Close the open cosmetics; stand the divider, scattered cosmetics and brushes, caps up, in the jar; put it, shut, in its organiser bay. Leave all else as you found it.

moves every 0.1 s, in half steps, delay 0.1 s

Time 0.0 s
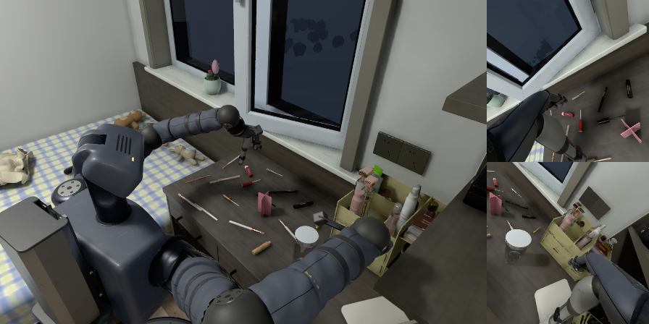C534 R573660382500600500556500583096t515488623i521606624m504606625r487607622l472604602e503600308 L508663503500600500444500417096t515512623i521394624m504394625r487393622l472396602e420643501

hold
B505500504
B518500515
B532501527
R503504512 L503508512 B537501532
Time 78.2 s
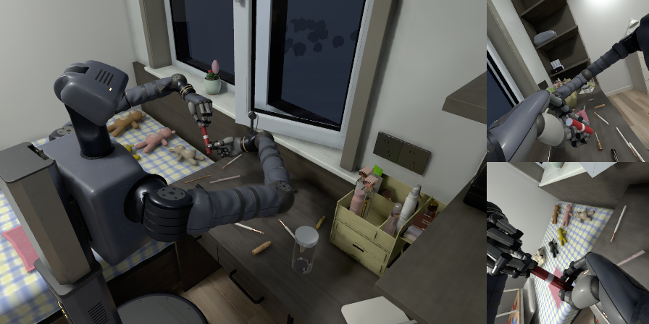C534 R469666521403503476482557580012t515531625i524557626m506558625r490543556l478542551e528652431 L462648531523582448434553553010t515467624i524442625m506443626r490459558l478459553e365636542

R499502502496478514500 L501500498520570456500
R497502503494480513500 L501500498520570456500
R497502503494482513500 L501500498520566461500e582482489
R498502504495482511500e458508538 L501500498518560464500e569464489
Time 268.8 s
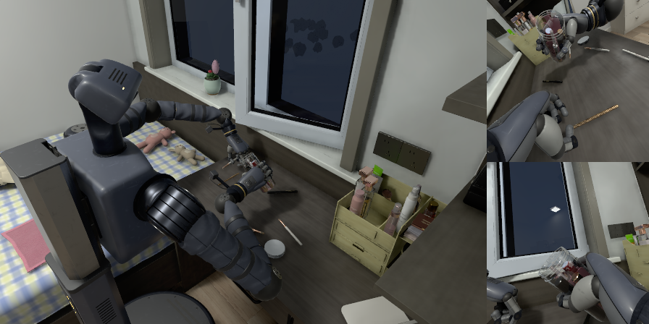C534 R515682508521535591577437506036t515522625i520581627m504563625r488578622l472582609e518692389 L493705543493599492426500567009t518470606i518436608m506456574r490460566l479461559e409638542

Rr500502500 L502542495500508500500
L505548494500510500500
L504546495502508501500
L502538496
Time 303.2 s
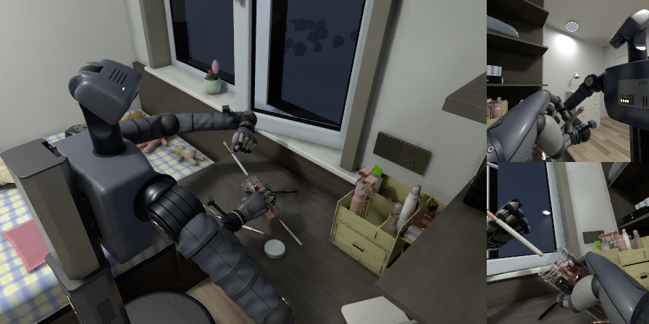C534 R517685474529535589576436500036t515521625i520581627m504563625r488579622l472582609e521682361 L492652486456550425459563566000t517464606i519445608m507455565r490458558l478459553e429647530

Rr500492499
Rr500496500
Rr500504501
Rr500507501 L506498501501500503500
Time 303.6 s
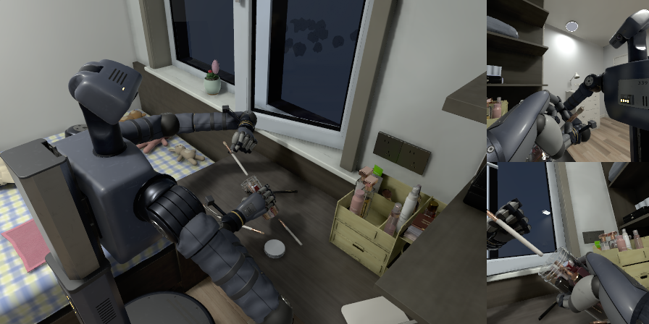C534 R517685474529535589576436500036t515521625i520581627m504563625r488575621l472582609e521682361 L492652486456550425459563566000t517464606i519445608m507455565r490458558l478459553e429647530

Rr500504500 L513500501505500504500
Rr500498499 L514506498e520506485
Rr500492499 L511510494e514516484
Rr500494499 L511512494499500502500e514514484
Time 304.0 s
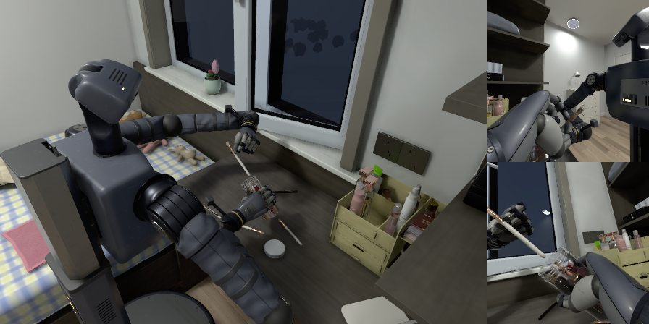C534 R517685474529535589576436500036t515521625i520581627m504563625r488577621l472582609e521682361 L495653486455550426458561567000t517464606i519445608m507455565r490458558l478459553e431647528

Rr500503501 L511512496e513510486
Rr500507501 L511514494e514512484
L511516494e515514482
Rr500500499 L514516493e517508481
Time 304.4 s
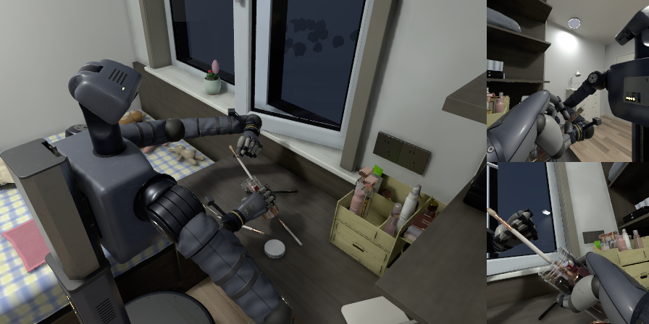C534 R517685474529535589576436500036t515521625i520581627m504563625r487578622l472582609e521682361 L497656484455550426457561567000t517464606i519445608m507455565r490458558l478459553e434650524

Rr500492499 L515518491e516502483
L513520491
Rr500501500 L513518491
Rr500507501 L512518492
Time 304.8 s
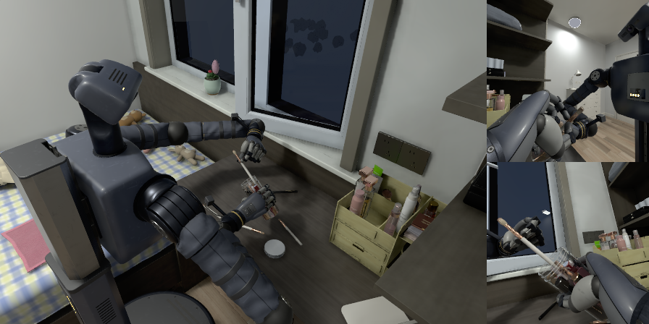C534 R517685474529535589576436500036t515521625i520581627m504563625r487573621l472582609e521682361 L500660483455549426457561567000t517464606i519445608m507455565r490458558l478459553e438651520

Rr500505501 L512516492
L512516492e514494484
Rr500494499 L512518492
L516520490
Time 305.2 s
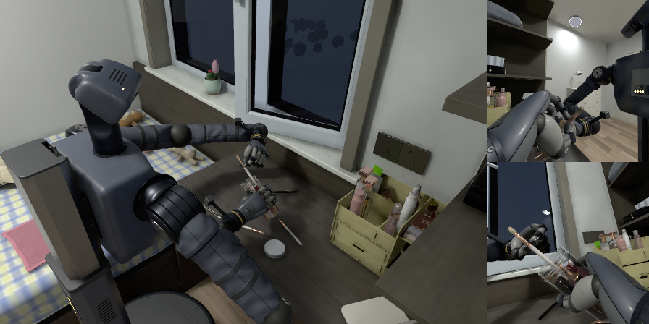C534 R517685474529535589576436500036t515521625i520581627m504563625r487578622l472582609e521682361 L503664481455550426457561567000t517464606i519445608m507455565r490458558l478459553e441651517

Rr500501500 L519522487
L519522487
L518520489
L510512493
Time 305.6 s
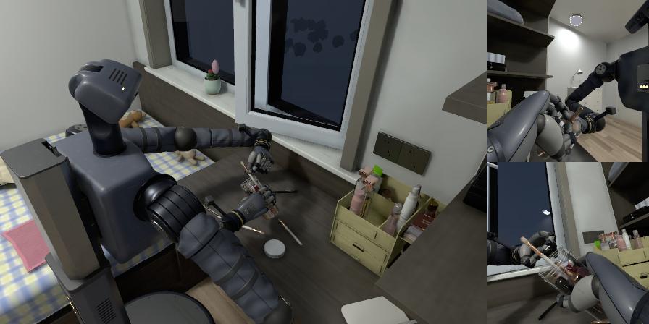C534 R517685474529535589576436500036t515521625i520581627m504563625r487577622l472582609e521682361 L507669478455549426457561567000t517464606i519445608m507455565r490458558l478459553e447651509

Rr500498500l500493501
hold
hold
Rr500502500
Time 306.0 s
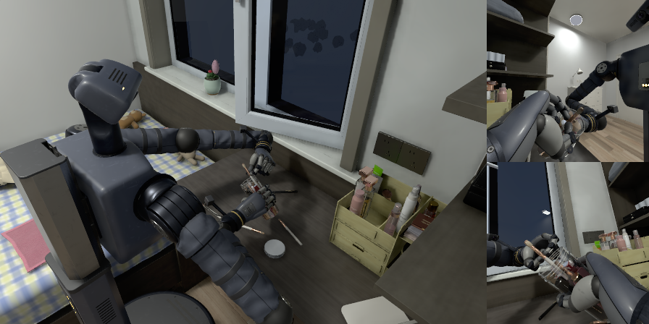C534 R517685474529535589576436500036t515521625i520581627m504563625r487576622l472582609e521682361 L508670478455550426457561567000t517464606i519445608m507455565r490458558l478459553e450650505

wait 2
Rr500498500
Rr500496499
Rr500498500
Rr500503500 Lt501498499i500502499m500500501
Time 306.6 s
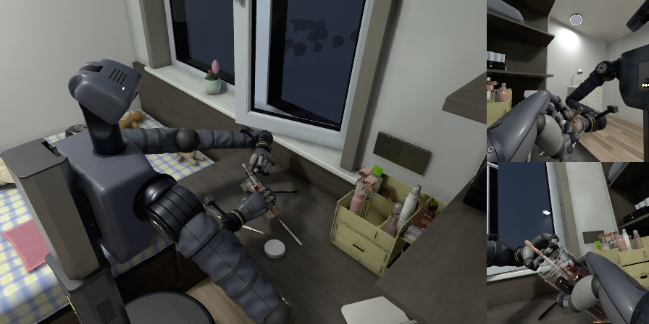C534 R517685474529535589576436500036t515521625i520581627m504563625r487576621l472582609e521682361 L508670478455550426457561567000t517464606i519445608m507455565r490458558l478459553e450650506

Lt500499500i500501500
Lt500501500i500499500m500500499
Rr500495499l501493500 Lt500502500i500498500m500500499
Rr500493499 Lt500504500i500496500
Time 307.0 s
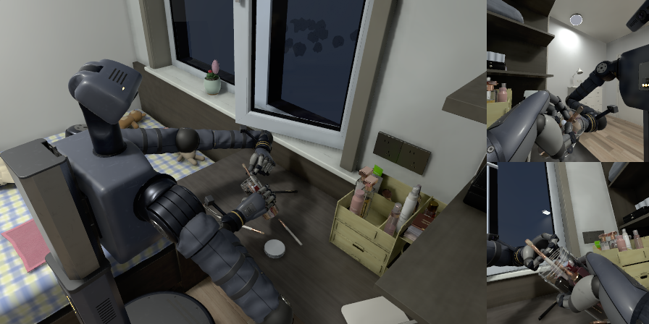C534 R517685474529535589576436500036t515521625i520581627m504563625r487578621l472582609e521682361 L508670478455550426457561567000t518464606i519445608m507455565r490458558l478459553e450650506

Rr500497500 Lt500504500i499493500m500501504r500500502l500501502
Rr500505501l501495501 Li499494500m500500506l501502503
Lm500500506l501502503
R500498500499498502500 L497496501t500502500i499497500m500500505r500500502l501501503
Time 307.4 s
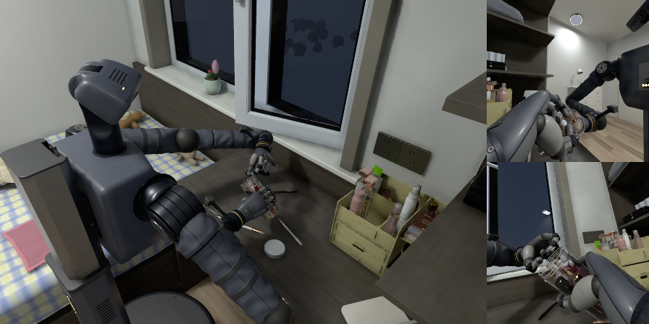C534 R517685474529535589576436500036t515522625i520581627m504563625r487575621l472582609e521682361 L508670478455550426457561567006t518469606i518439608m507456568r490458560l478461555e450650506

R499496502497492501500r500497500l500492501 L489484510
R499494506498484499500r500493499 L478474519503498497500m500500502r500500502
R500492509501478498500r500497499 L473478521515490496500r500500502l500500501
R501490507501474498500r500504500 L470488517525482494500
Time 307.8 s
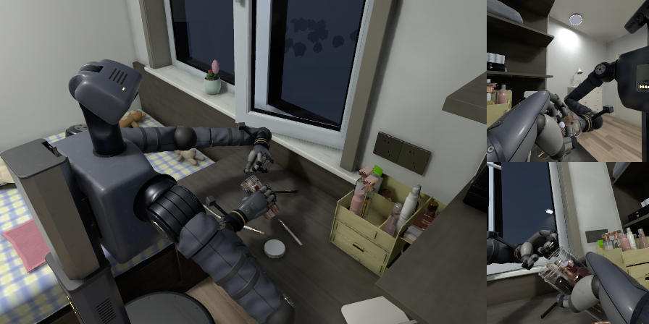C534 R516684475523536590577436505036t515521625i520581627m504563625r487575621l472582609e523679360 L506667480455551426457560568009t517470606i518436608m507456573r490458562l479462558e445651512

R500490504500476500500 L467494516532474493500r500500502l500499501
R500492504500480500500 L463500514540468494500
R500494504500486500500r500495500 L457504511546462495500r500501501l500499501
Rr501493499 L454510510549456498500
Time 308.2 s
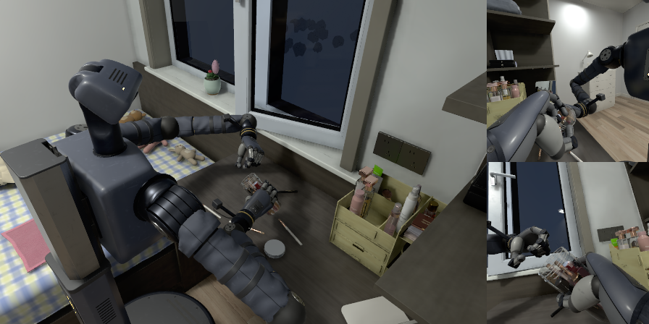C534 R516683477507535593574435518036t515521625i520581627m504563625r487578621l472582609e527671356 L500666484471570435447545572009t517470606i518436608m507456574r490458565l479461559e425650531

Rr500498500 L452516509549452503500r500501501
Rr500505500 L453520507547448508500e408426542
L455522506542448510500
L458522505534448511500
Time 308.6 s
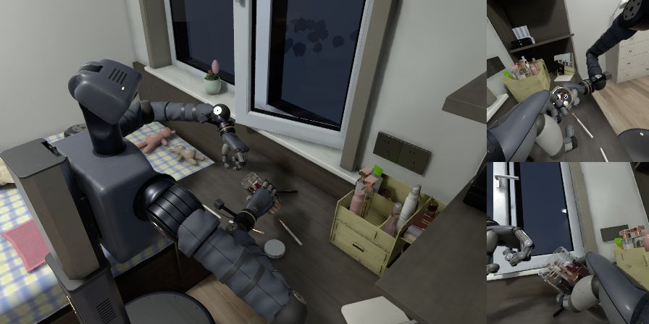C534 R516682477505535594574436520036t515521625i520581627m504563625r488575621l472582609e528670355 L490671488489590458421517559009t518470606i518436608m507456574r490459566l479461560e402638544

Rr500494499 L463524503529450513500
L467526505524452515500
Rr500497500l501493501 L469530506518452513500
Rr500507501l501492501 L470532504515450511500
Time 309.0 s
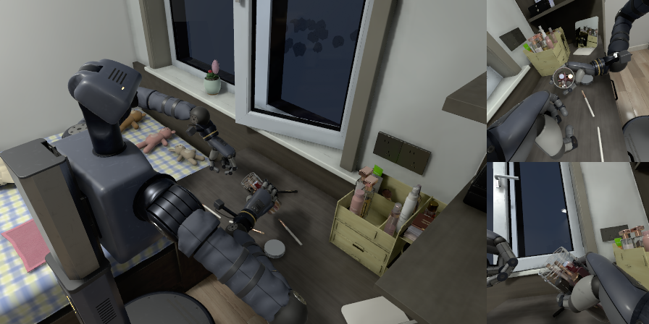C534 R516682477505535594574436520036t515521625i520581627m504563625r488574620l472582609e528670355 L482677489492597477404498528009t518470606i518436608m507456574r490459566l479461560e393623546

L468532503513448510500
Rr500503501l501493500 L467536505512444508500
Rr500493499 L467542505511438505500
L466550502508434501500
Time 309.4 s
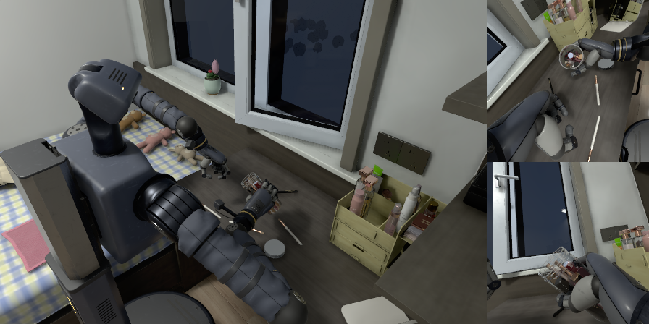C534 R516682477505535594574436520036t515521625i520581627m504563625r488580622l472582609e528670355 L475684491492598484401490488009t518470606i518436608m507456574r490459566l479461560e392620546

Rr500499500l501496501 L466554502509432495500e532544497
Rr500505501 L465560500510434492500e544556491
L469558495509444489500
Rl500492501 L475554493506462492500
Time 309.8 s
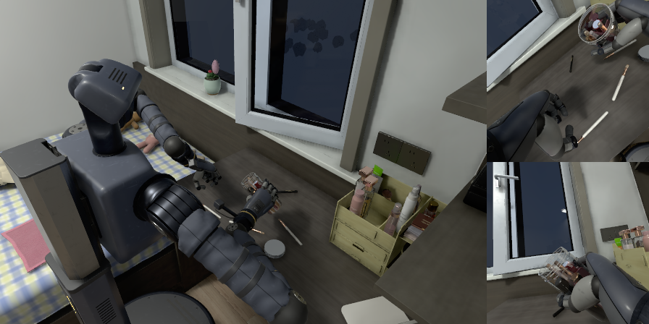C534 R516682477505535594574436520036t515522625i520581627m504563625r488576621l472583609e528670355 L467696491502599489419495441009t518470606i518436608m507456574r490459566l479461560e398630545

Rr500497499 L480542495504480495500
Rr500495499 L488522497
Rr500497500
Rr500503501
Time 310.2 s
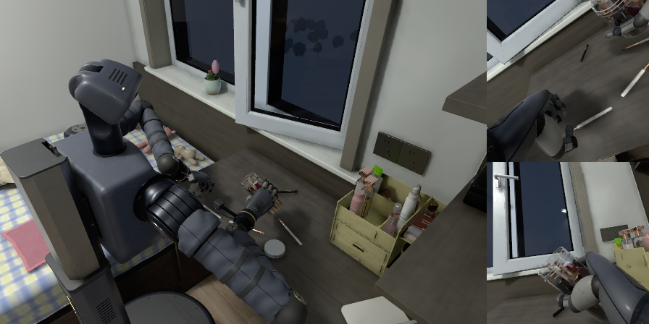C534 R516682477505535594574436520036t515521625i520581627m504563625r488575621l472582609e528670355 L463705491509599493431501427009t518470606i518436608m507456574r490459566l479461560e401640544

hold
hold
hold
Rr500497499
hold
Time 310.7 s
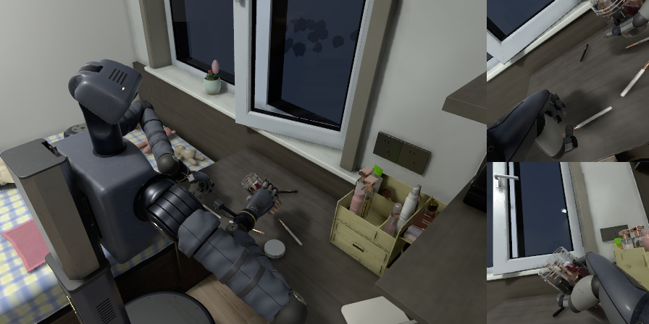C534 R516682477505535594574436520036t515521625i520581627m504563625r488577622l472582609e528670355 L463705490508599493431500427009t518470606i518436608m507456574r490459566l479461560e401640544

hold
Rr500503501 L499522502
L499544502e499522497
L499550502500502500500e500522496
Rr500498499 L502546501e500524496
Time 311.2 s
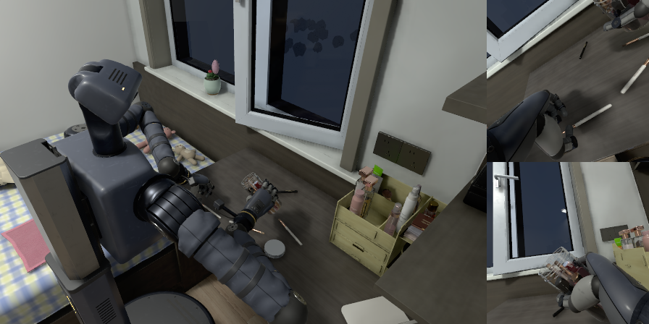C534 R516682477505535594574436520036t515521625i520581627m504563625r488578622l472582609e528670355 L463710491508599493431500427009t518470606i518436608m507456574r490459566l479461560e401643543

Rr500496499 L500538500e500522496
L500526500
Rr500502500 L500514500
hold
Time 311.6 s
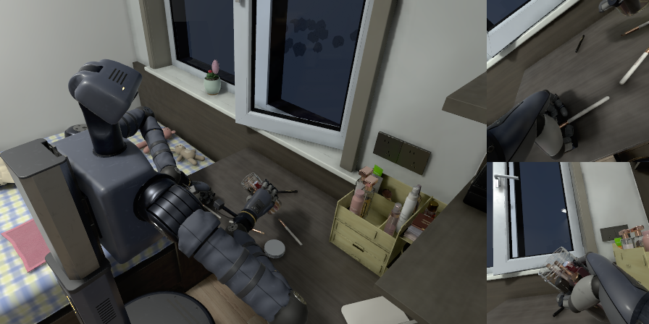C534 R516682477505535594574436520036t515521625i520581627m504563625r488575621l472582609e528670355 L463718491508599493431501428009t517470606i518436608m507456574r490459566l479461560e401647542

Lt500496500i500504500
Rr500498500 Lt500495500i501505500
Rr500495500
Rr500497500l501493501 Li500505500
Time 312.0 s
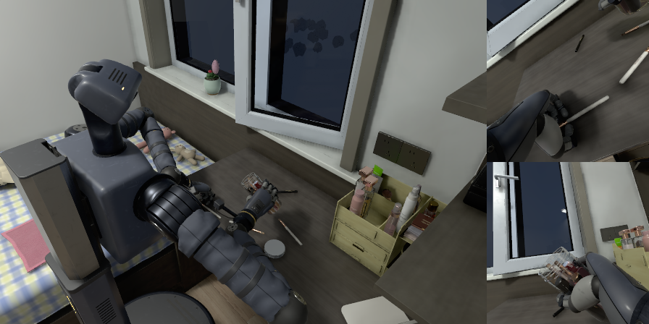C534 R516682477505535594574436520036t515521625i520581627m504563625r488576621l472582609e528670355 L464718491508599493431501428004t517467606i518439607m507456574r490459566l479461560e401647542

Rr500503500 Li500504501
Lt500499501i500504501
Lt500498500i500504500
Rr500497500 Lt500497500i501505500
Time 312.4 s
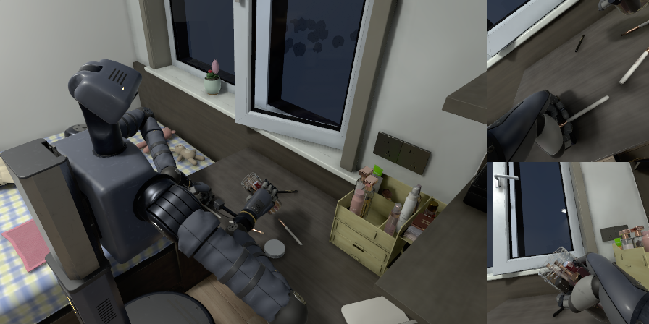C534 R516682477505535594574436520036t515521625i520581627m504563625r488577621l472582609e528670355 L464718491508599493431501428000t517465606i519443608m507456574r490459566l479461560e401647542

Rr500494499 Lt500497500i501505500
Rr500497500 Lt500500499i500501499
Rr500504501 L498504499t500498498i500502498m500500498r500500498l500500498
Lm500500497r500500497
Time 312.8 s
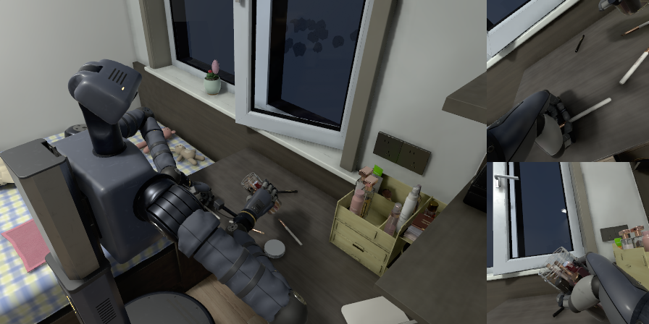C534 R516682477505535594574436520036t515521625i520581627m504563625r488573621l472582609e528670355 L464718491508599493431501428000t517464606i519446608m507456574r490459566l479461560e401647542

Lt501496499i501503499m500500497l501500497
Rr500499500 Lm500500497r500500497
Rr500496499 Lm500500497l500499498
hold
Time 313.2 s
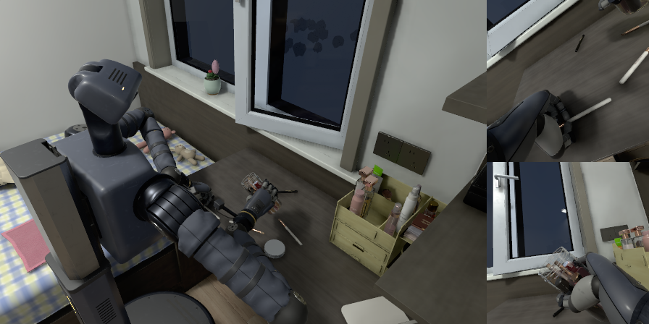C534 R516682477505535594574436520036t515521625i520581627m504563625r487578622l472582609e528670355 L464718491508599493431501428000t518463605i519446607m507456570r490459562l479461557e401648542

Rr500502500
R497500501 L498500499
R491500505500506500500 L498490499
R483500508500514500500r500498500 L500478500
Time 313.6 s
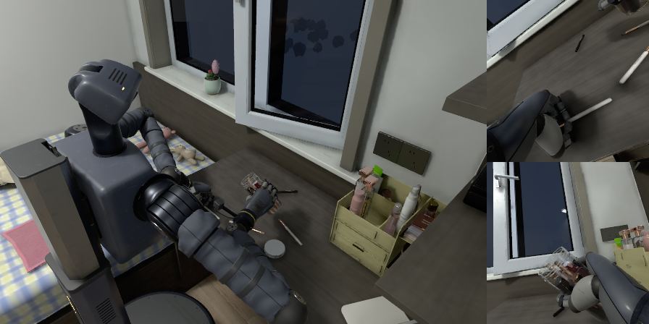C534 R516682477506535594574436520036t515521625i520581627m504563625r487578621l472582609e528671355 L463718491508599493431501428000t518463606i520446608m507456568r490459561l478460555e401648542

R474502510500522500500r500495499 L501460503i500504498r499499499l500500499
R470504513500530500500r500497500 L503446508499500502500t500496498i500505497m500500499r499499498l500500498e499460506
R465504515500536500500r500503500 L511432525497502512500e492436512
R462504516498540499500 L521418545495502522500t500494497i501506497m500500497r500499498l501499498e484414515
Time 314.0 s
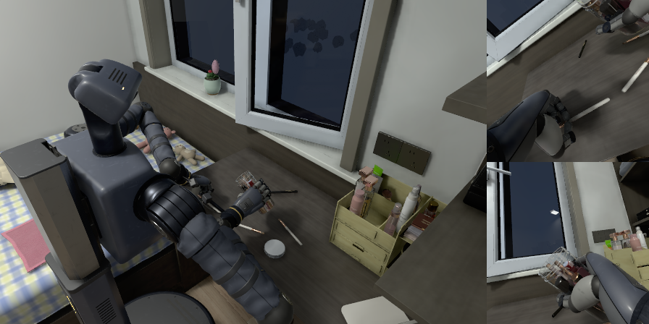C534 R511683480523534591576436505036t515521625i520581627m504563625r487574621l472582609e522683363 L464709492506600492431499428000t518463606i519446608m507456567r490459560l478460554e401642543

R461504518498544499500e420582584 L521406556492504532500e485402509
R463504518500544500500r500496500e415566586 L518398557493504541500t501493497i501507496m500500497r500499498l500499498e496402500
R464504517500538500500r500493499e419550577 L520390553498506543500e518408489
R469504515500532500500r500497500e428538566 L523384546507508543500e538414480
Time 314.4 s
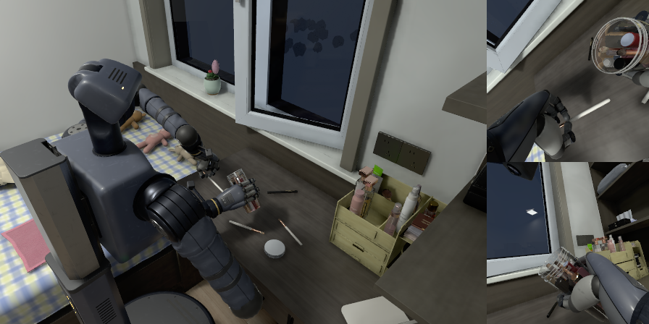C534 R504684483551535579574435481036t515521625i520581627m504563625r487576621l472582609e505700381 L468687504481597488432478430000t518463606i519446608m507456564r490458558l478458552e399622545

R475502511500524500500r500505501e440528550 L529380533518510537500m500499499r500499498e554414468
R481502509500518500500e450518532 L535378520531512529500e565414455
R489500504e469510515 L544384500544514515500e570412442
Rr500498499e490502502 L549400483550516505500e568398423
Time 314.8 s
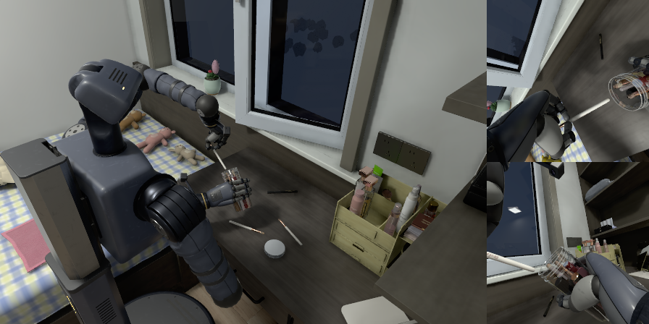C534 R499685485564535569569435468036t515521625i520581627m504563625r487579622l472582609e489707393 L475657511457590512431477431000t518463606i519446608m507455563r490457556l478458551e413598535

Rr500494499 L541442468541514501500e556422429
L528482462527508499500e547464451
Rr500503500 L513502477512504497500
hold
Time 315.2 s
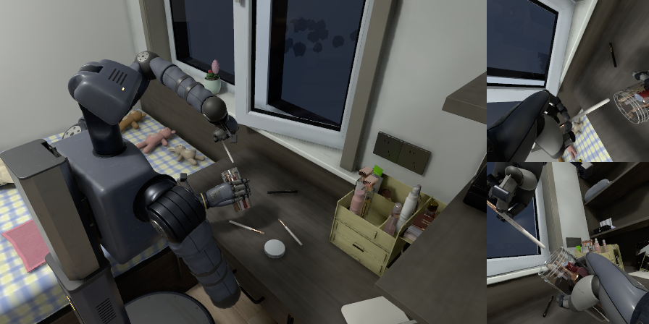C534 R499685485564535569569435468036t515521625i520581627m504563625r487574621l472582609e490707393 L482649506459584534427492433000t518463606i519446608m507455563r490457556l478458551e422588524

hold
Rr500497500
Rr500493499
Rr500495500
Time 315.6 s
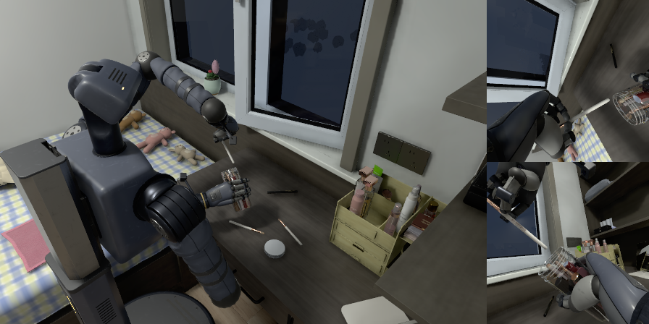C534 R499685485564535569569435468036t515521625i520581627m504563625r487576621l472582609e490707393 L482650506460585535426493433000t518463606i519446608m507455563r490457556l478458551e423588523

Rr500504501
Ri500490500m501489496r500507501l501492501
Rm501490496r500504500 L500500500
Rr500498500l501493501
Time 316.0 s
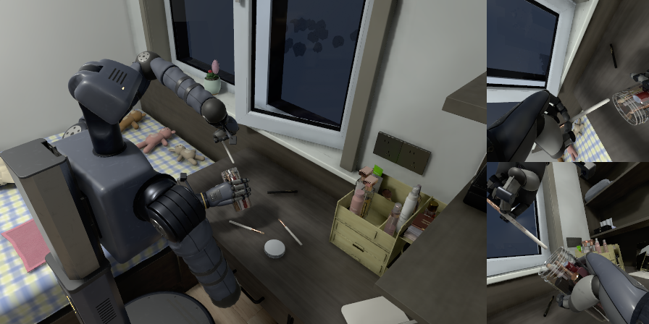C534 R499685485564535569569435468036t515521625i520581627m504563625r487579622l472582609e490707393 L482650506460585535426492433000t518463606i519446608m507455563r490457556l478458551e423588523

Rr500492499
Rr500495499 L500506496498504504500
Rr500503500 L499510493497506507500
Rr500507501 L501512492
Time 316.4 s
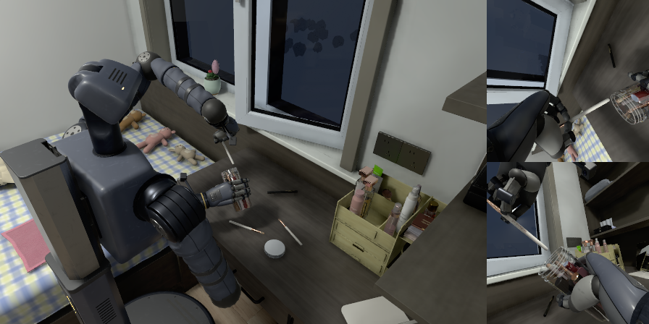C534 R499685485564535569569435468036t515521625i520581627m504563625r487574621l472582609e490707393 L482651505458584535425490435000t518463606i519446608m507455563r490457556l478458551e423588523

Rr500504501 L506512492499502502500
Rr500498500 L509512491
Rr500493499 L509510489
Rr500497499 L509510491
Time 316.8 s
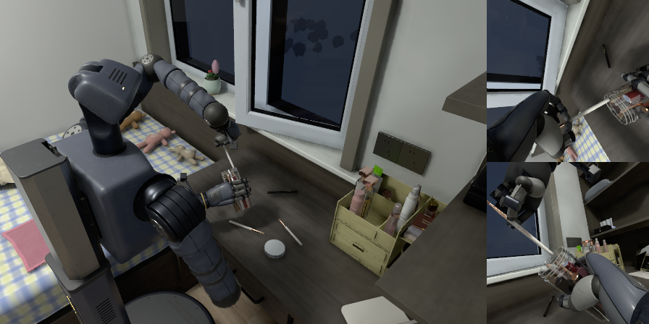C534 R499685485564535569569435468036t515521625i520581627m504563625r487575621l472582609e490707393 L483653503458584535425489435000t518463606i519446608m507455563r490457556l478458551e426590522

Rr500503500 L509508491
L509512489
L510518487
Rr500498500 L511520485
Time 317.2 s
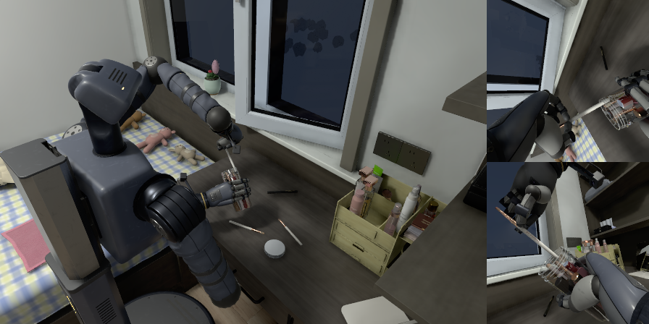C534 R499685485564535569569435468036t515521625i520581627m504563625r487578621l472582609e490707393 L485656501458584535425489435000t518463606i519446608m507455563r490457556l478458551e429591521

Rr500495499 L512518483
Rr500497500 L510518483
Rr500503501 L507516484
L507516484
